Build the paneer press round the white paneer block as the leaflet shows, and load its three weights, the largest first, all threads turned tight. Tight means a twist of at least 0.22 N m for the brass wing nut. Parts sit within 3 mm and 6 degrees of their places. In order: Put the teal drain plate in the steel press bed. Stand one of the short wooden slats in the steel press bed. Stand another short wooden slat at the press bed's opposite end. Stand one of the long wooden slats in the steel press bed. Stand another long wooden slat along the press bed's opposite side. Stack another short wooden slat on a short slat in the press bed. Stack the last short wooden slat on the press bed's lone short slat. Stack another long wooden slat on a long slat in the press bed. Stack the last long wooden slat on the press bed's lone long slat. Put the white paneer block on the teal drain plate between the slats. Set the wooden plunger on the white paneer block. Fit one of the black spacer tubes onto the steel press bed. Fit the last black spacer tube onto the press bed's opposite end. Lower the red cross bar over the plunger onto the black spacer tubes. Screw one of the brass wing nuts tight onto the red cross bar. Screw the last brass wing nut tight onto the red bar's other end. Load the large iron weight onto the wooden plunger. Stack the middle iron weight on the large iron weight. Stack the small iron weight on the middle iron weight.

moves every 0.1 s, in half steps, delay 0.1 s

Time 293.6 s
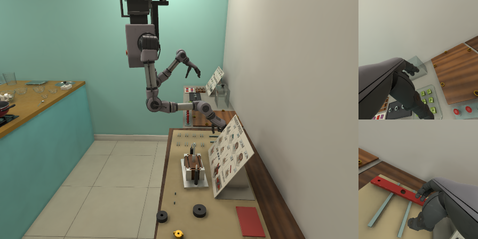C525 R569677578504599516599499486054t515512625i524581626m505581626r489540566l473537559e460622570 L530616725500600500402500479096t515512623i526395624m505394625r484394622l460398603e450621698

R574524529511486500500
R557518520508490500500
R538510514506494500500
R517506506
hold
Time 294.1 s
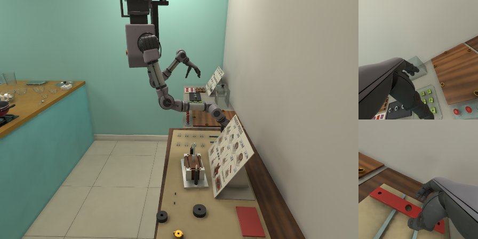C525 R584682585501597524600500495054t515512625i524581626m505581626r489540566l473537559e479619573 L530616725500600500402500479096t515512623i526395624m505394625r484394622l460398603e450621698

hold
R500500500
R501502501
R504512504
R505524509
R505532509
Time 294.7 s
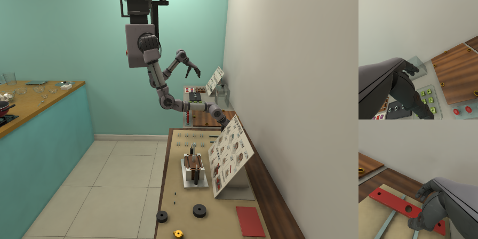C525 R584684585501597524600500495054t515512625i524581626m505581626r489540566l473537559e481619575 L530616725500600500402500479096t515512623i526395624m505394625r484394622l460398603e450621698

R504536504
R500534500
R500526500499502499500
R500516500
hold
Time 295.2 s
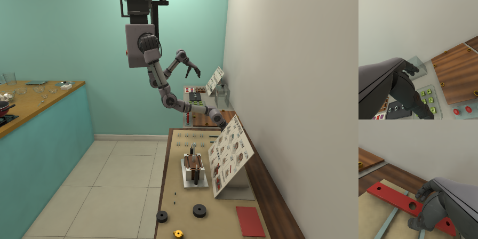C525 R585692586501597524600500495054t515512625i524581626m505581626r489540566l473537559e483618577 L530616725500600500402500479096t515512623i526395624m505394625r484394622l460398603e450621698

R499500499500500500500
hold
Rt500503500i500498500m500498500
Rt500506500i500495500m500494500
Rt500509500i499492500m500491500
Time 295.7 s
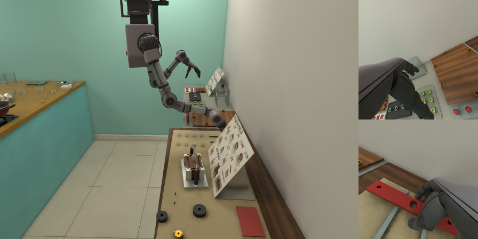C525 R585692586501597524600500495052t515513625i523580626m505580626r489540566l473537559e483618577 L530616725500600500402500479096t515512623i526395624m505394625r484394622l460398603e450621698

Rt500511500i499490500m500490500
Rt500510500m500494500
Rt500504500i499493500m500494500
Rt501505499i500494499m500496499
R500500500t502517495i499489497m500491497r500501498l500500498
R500498500t503528491i499486495m500488495r500500497
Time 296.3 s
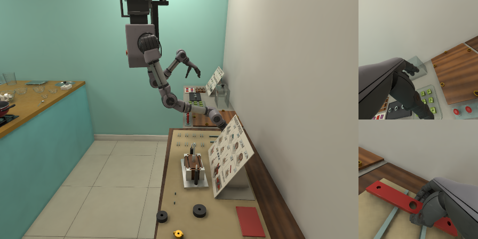C525 R585692586501597524600500495032t515522625i522569626m505570626r489540566l473537559e483618577 L530616725500600500402500479096t515512623i526395624m505394625r484394622l460398603e450621698

R500484500t502525492i499487496m500489496r500500497l500500497
R501466499i499486496m500488496r500500497
R503460500r500500497l500500498
R503462500t503524493r500500497l500500498
R500476500r500501497l500500498
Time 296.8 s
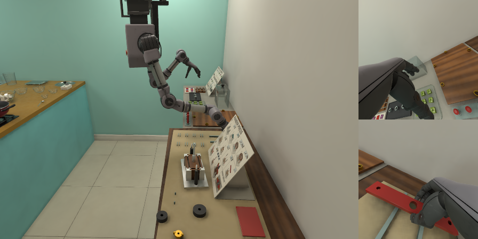C525 R585687586502597524600500494030t514524624i522569626m505569625r489540561l473537556e481619576 L530616725500600500402500479096t515512623i526395624m505394625r484394622l460398603e450621698

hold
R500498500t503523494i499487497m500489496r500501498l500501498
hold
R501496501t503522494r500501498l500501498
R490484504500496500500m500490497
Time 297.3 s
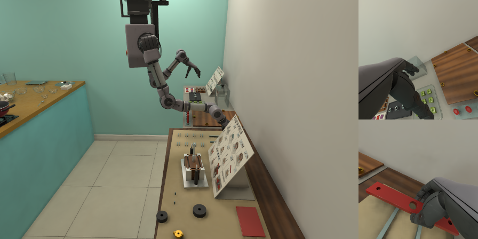C525 R585684586501597524600500495030t514523624i522569626m505569625r488541557l473538553e481619575 L530616725500600500402500479096t515512623i526395624m505394625r484394622l460398603e450621698

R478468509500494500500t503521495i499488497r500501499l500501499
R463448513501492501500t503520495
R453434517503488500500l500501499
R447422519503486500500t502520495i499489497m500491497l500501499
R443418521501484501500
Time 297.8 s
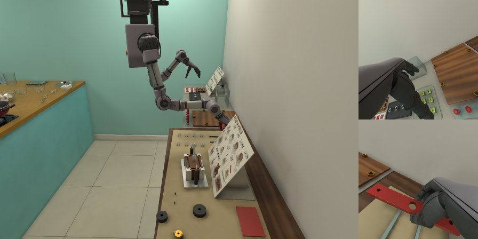C525 R576672589500597524600500502031t515523625i522569626m505569625r488542556l472540551e469621573 L530616725500600500402500479096t515512623i526395624m505394625r484394622l460398603e450621698

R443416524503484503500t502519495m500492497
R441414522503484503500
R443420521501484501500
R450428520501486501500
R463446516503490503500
